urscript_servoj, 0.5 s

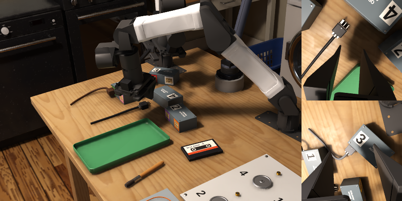R joints 62 -4 119 84 104 -17, 172 -207 111, 8 -38 -92, -98 13 -14, 75. L joints 43 45 57 81 79 64, 325 -43 70, -16 -10 -98, -37 93 -4, 38. Camera 938 919 682, -48 -73 -49, -81 58 -7
servoj([1.0775, -0.0765, 2.0701, 1.4604, 1.8208, -0.2917]) # right
rq_move(0) # right
servoj([0.7480, 0.7798, 0.9916, 1.4179, 1.3841, 1.1236]) # left
rq_move(126) # left

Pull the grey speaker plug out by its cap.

servoj([1.3218, -0.0040, 2.1595, 1.4056, 1.8397, -0.3867]) # right
servoj([0.9395, 0.8502, 0.8786, 1.4050, 1.3464, 1.3966]) # left
